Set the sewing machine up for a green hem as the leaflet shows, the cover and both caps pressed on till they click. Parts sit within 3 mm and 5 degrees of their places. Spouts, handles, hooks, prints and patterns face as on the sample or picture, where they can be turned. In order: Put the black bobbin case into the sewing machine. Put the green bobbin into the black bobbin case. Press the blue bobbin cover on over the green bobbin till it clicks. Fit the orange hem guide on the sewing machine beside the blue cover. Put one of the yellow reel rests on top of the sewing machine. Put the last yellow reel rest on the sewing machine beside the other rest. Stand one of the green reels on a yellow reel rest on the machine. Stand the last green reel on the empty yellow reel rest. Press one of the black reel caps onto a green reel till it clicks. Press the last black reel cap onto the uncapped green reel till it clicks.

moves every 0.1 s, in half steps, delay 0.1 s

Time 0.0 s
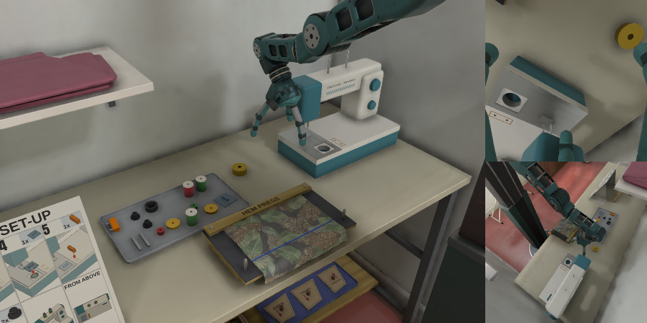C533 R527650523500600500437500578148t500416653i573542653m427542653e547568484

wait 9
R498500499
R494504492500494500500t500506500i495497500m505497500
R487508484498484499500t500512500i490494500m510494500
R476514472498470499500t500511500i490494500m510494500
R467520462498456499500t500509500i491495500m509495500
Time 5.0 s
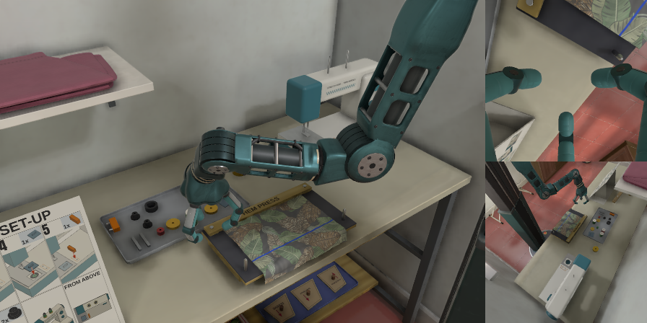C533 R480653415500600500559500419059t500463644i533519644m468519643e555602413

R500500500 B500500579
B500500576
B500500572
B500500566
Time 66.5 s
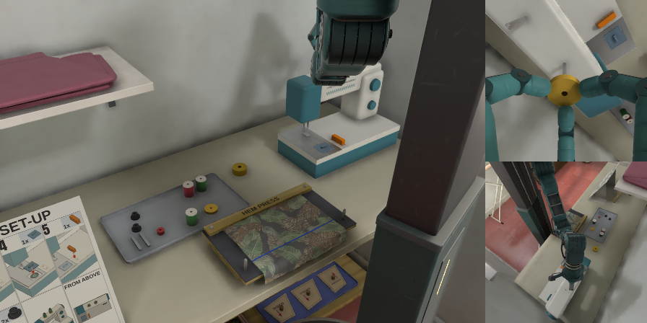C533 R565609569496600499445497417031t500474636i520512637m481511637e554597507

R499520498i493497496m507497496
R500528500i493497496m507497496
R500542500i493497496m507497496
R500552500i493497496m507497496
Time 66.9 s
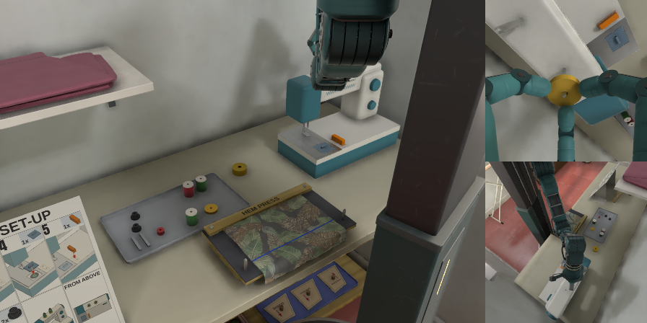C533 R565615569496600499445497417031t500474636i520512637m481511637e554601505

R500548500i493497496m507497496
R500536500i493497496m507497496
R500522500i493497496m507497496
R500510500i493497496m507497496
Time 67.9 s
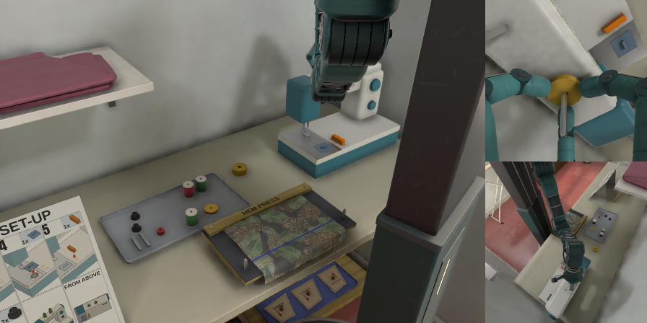C533 R565624569496600500445497417031t500474636i520512637m481511637e554605502

R500504500t500499500i501500500m499500500
Rt500498500i501501500m499501500
Rt500497500i502501500m498501500
Rt500495500i505503500m493504500
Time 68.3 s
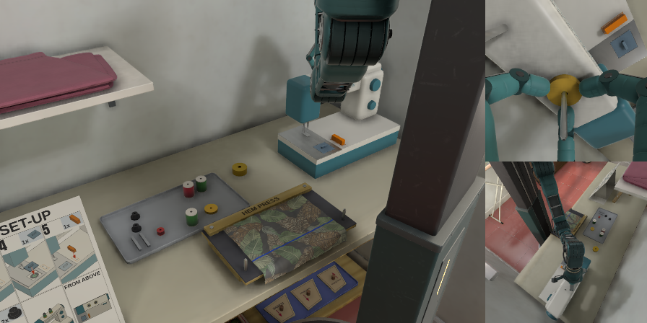C533 R565624569496600500445497417034t500472636i521512637m480512637e554605501

R498498501t500493504i509505503m489506503
R494488499t500490509i511506507m488507507
R484476500500498500500t500494507
R462466501500492500500
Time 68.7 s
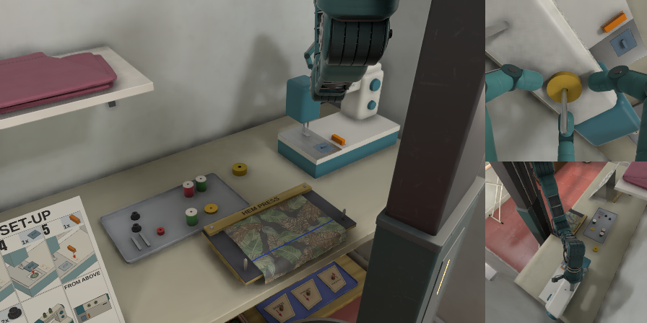C533 R564622569496600499445497416058t500462644i532518643m468519643e553604502

R433464501500486500500
R401472493502478499500t500498502i500500501
R384484482502474499500t500500499
R380496461500470500500t500500499
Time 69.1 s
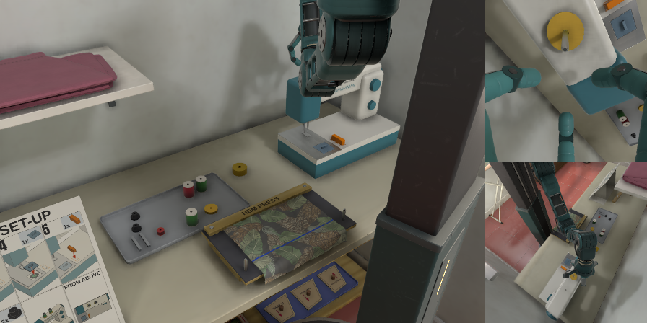C533 R545616567497600500458499409061t500461645i533519644m467519644e543603503

R385508442500468500500t500501499
R396520427500466500500
R407532416500466500500
R417542408500466500500
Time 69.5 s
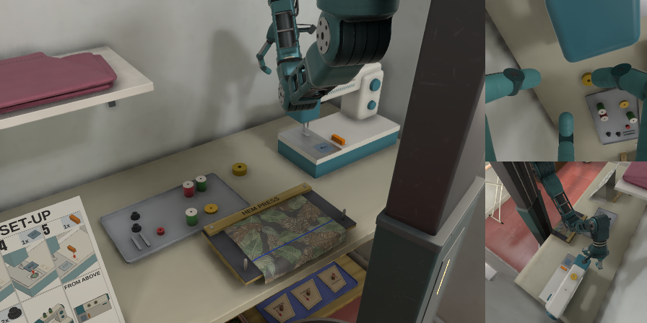C533 R523620553498600500481499402060t500462644i533519644m467519644e532612494

R424550407500466500500
R429556408498466501500
R432562408498466501500
R434564407500466500500
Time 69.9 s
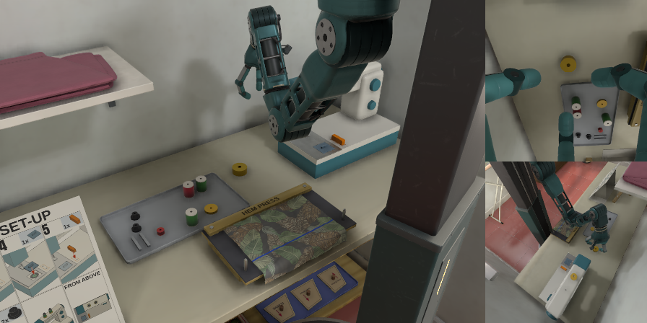C533 R507631533498600500506500400060t500462644i533519644m467519644e528624477

R437564404500466500500
R440564405500466500500
R441566406498464501500
R442566405498464501500
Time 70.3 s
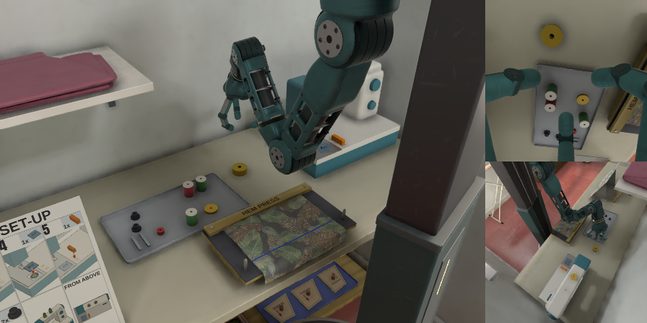C533 R494645513499600500531500405060t500462644i533519644m467519644e530633458

R444568404500464500500
R447570404500464500500
R448574405500464500500
R452580413500466500500
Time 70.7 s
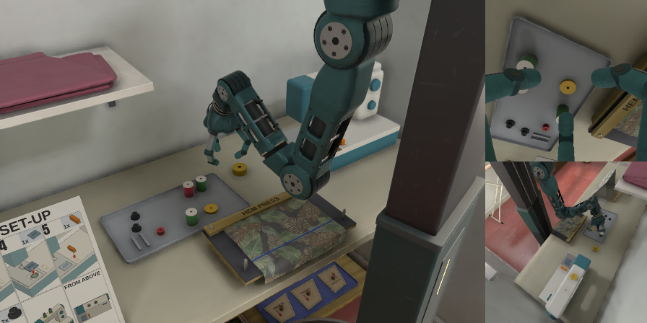C533 R483660493500600500555500417060t500462644i533519644m467519644e536637443

R459588425500468500500
R472588448500474500500
R483582467498480501500
R490562485498488501500
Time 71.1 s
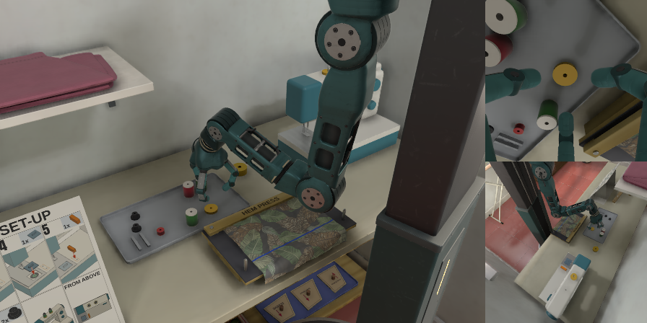C533 R476678480501600500571500429060t500462644i533519644m467519644e543639437

R496542495
R500520500501498502500
hold
R500500500
